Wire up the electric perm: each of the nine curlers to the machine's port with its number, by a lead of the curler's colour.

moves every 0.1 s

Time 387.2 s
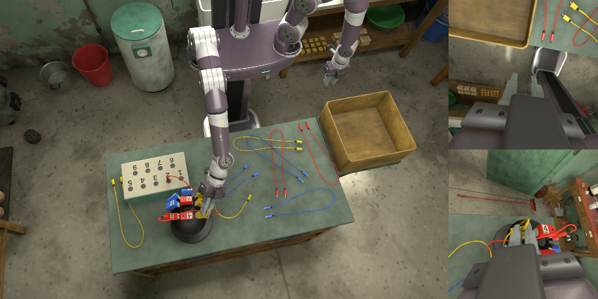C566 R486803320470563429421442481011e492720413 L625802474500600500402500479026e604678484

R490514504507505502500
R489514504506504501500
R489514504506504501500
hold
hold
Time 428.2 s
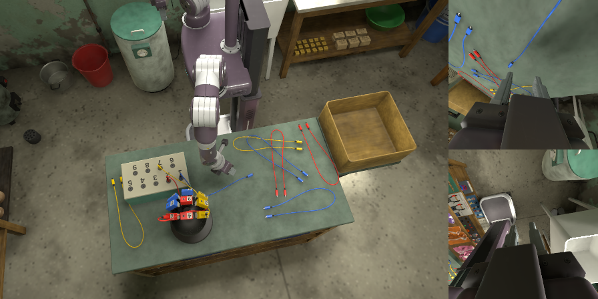C566 R424803575500600500479500598026e444681559 L511834377537592512423523560044e490712378

L538520501521518494500
L539524502522519494500
L536527503520518494500
L530529504517516495500
L520528504510509496500
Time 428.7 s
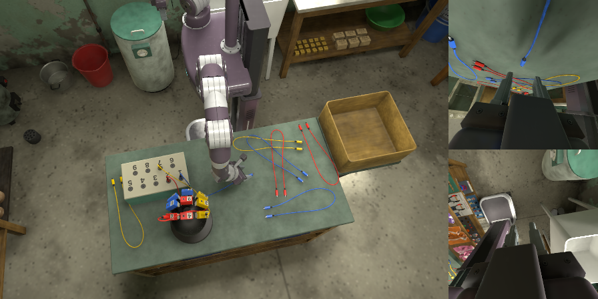C566 R424803575500600500479500598026e444681560 L530848379551580531449500586044e500732370

L512525504502503498500
L506515503499501499500
hold
hold
hold
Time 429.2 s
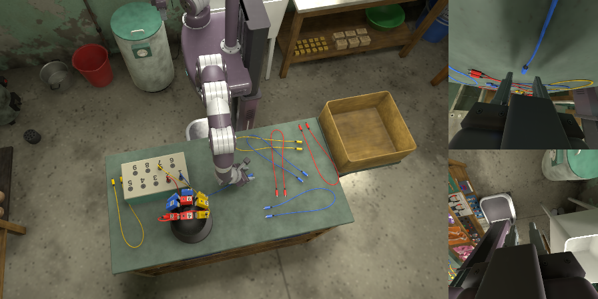C566 R424803575500600500479500598026e444681559 L534855380553579531451499587044e502740369

hold
hold
L499499500
hold
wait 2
L500501501500500500482
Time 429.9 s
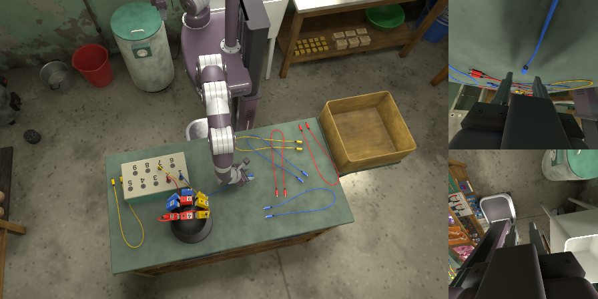C566 R424803575500600500479500598026e444681559 L534855380553579531451499587044e502740369

L501503502500501500500
L502504502500502500500
L502504503499502500500
L502504503499502499500
L501504502
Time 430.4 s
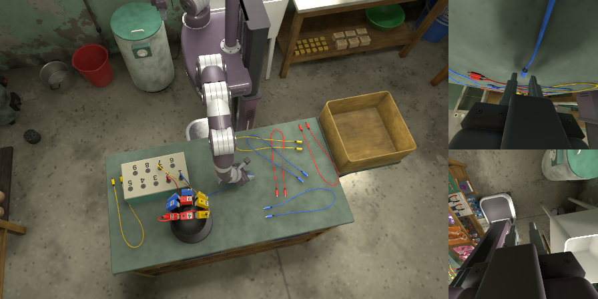C566 R424803575500600500479500598026e444681559 L535857381555579529454500589026e502742369

L500504501
L500504501
L500504501
L500503500
L499503500
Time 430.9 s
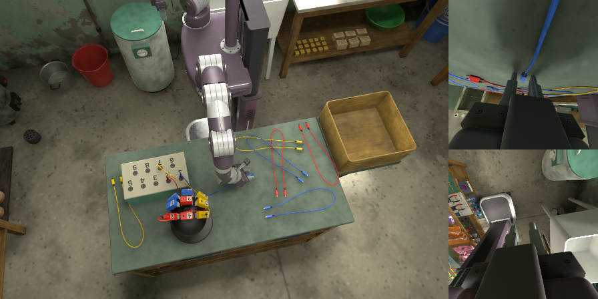C566 R424803575500600500479500598026e444681559 L535860381555578529454500589026e502745369

L499504501
L500504501
L500504500
L500499501
hold
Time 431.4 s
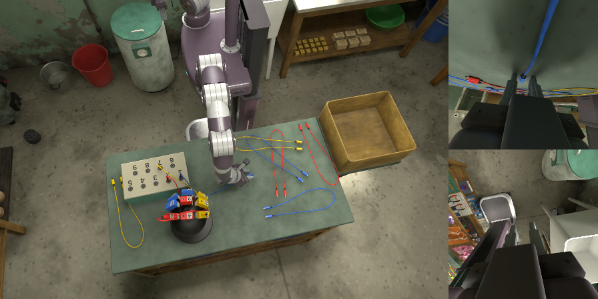C566 R424803575500600500479500598026e444681560 L535860381555578529454500589026e502746369

hold
hold
hold
hold
L500499500500500500474
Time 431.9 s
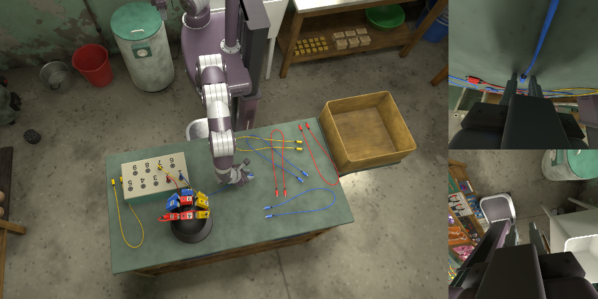C566 R424803575500600500479500598026e444681559 L535860381555579529454500589026e502746370

hold
hold
hold
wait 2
L498489500
L495477499
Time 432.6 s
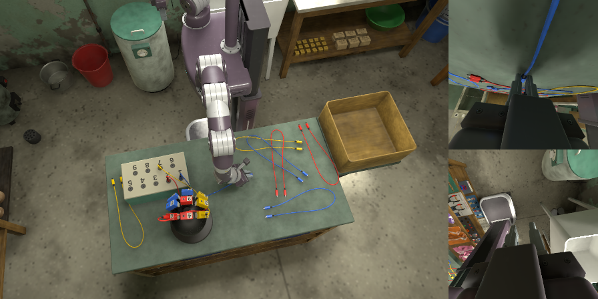C566 R424803575500600500479500598026e444681559 L534857380555579528454500589011e502744369

L489467498503504503500
L482461498506510507500
L474456497510516511500
L468455496512520513500
L464458497512522515500
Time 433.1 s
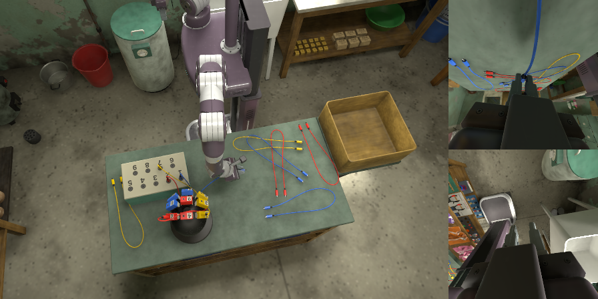C566 R424803575500600500479500598026e444681559 L521836378548584526480482596011e494721372

L462461497511524516500
L461464497509525516500
L461467497508525516500
L461470497507526515500
L461472496505527515500
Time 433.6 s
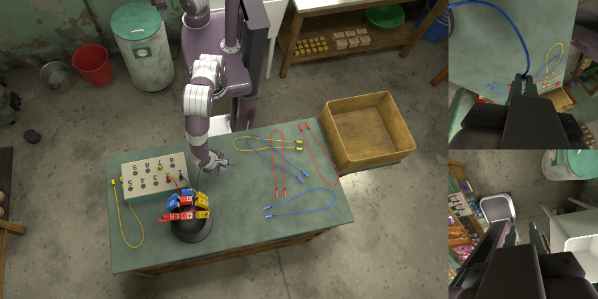C566 R424803575500600500479500598026e444681559 L500818376535592519533470589011e484699382

L461473496504527515500
L462475496503527514500
L462477494502528513500
L463480493500528513500
L465482492499529512500
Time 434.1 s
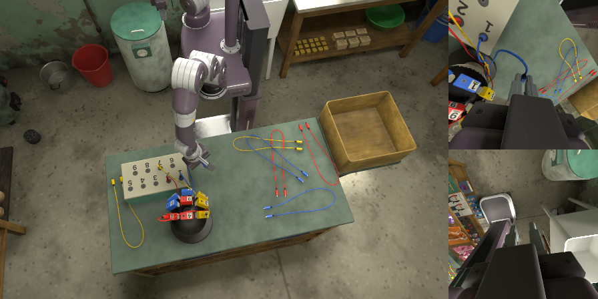C566 R424803575500600500479500598026e444681559 L480805372519598507578481559011e477686394

L467484490498529512500
L468487488497528511500
L471491485495528510500
L476497483495526508500
L482502482496521506500
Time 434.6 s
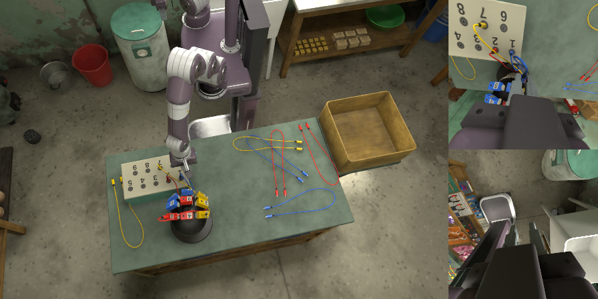C566 R424803575500600500479500598026e444681559 L466801366504600496598497518011e475682399

L489508481497512504500
L495511482
L498508489
hold
hold
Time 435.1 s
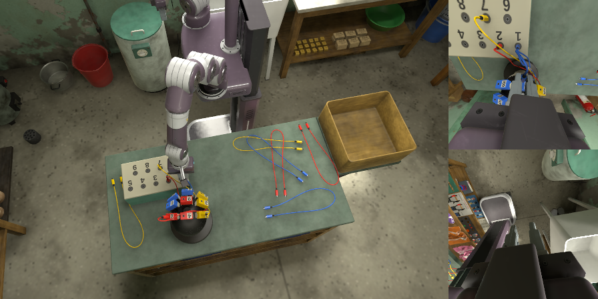C566 R424803575500600500479500598026e444681559 L463805359500600493600500508011e474686395

L501499502
hold
hold
hold
hold
L501499501
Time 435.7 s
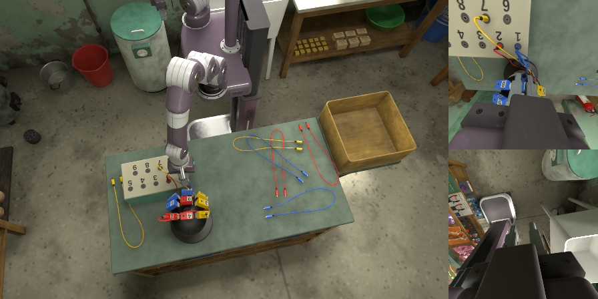C566 R424803575500600500479500598026e444681559 L463805359500600493600500508011e474686395

hold
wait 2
L500500499
L500501497500499499500
L500502496500498498500
L499502496500498498500
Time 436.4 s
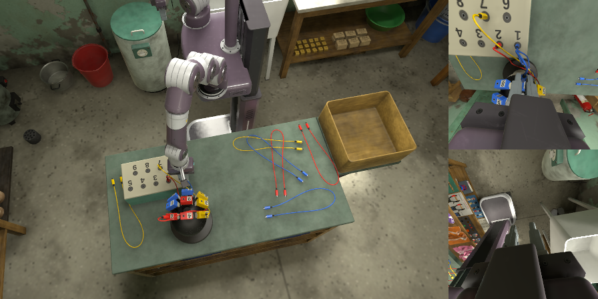C566 R424803575500600500479500598026e444681559 L463805358502600493600499509011e473687394

L499502496500498499500
L500502496499498499500
L500502495499498499500
L500502495500498499500
L501502496
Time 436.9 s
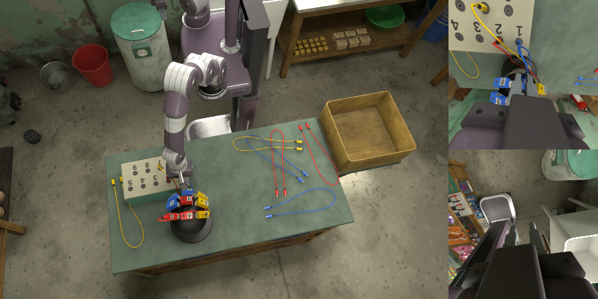C566 R424803575500600500479500598026e444681559 L463807355504600493599497513011e472689392

L501502496
L501502496
L501502496
L500502497
L500502497
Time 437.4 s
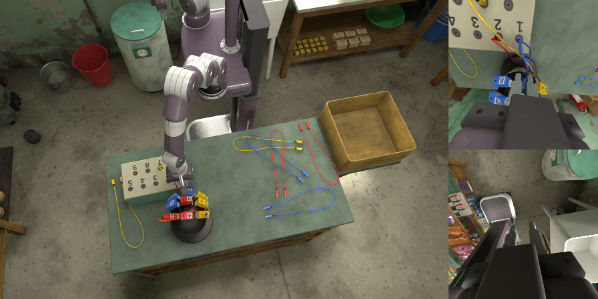C566 R424803575500600500479500598026e444681559 L463808353504600493599497513011e472691390

L500501497
L501501498
L501501498
L501502497
L501502495
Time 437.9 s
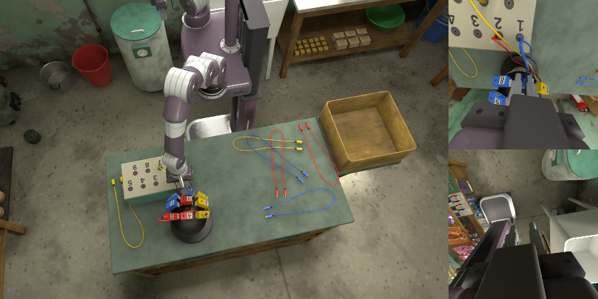C566 R424803575500600500479500598026e444681560 L463809352504600493599497513011e472692389

L501503494
L502504494
L502504493
L502504492
L503504493
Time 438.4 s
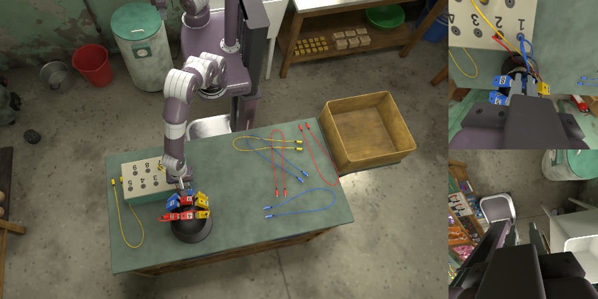C566 R424804575500600500479500598026e444681560 L463809351504600494599497513011e472693388

L503505492
L503505491
L503506490
L503506489
L503506490
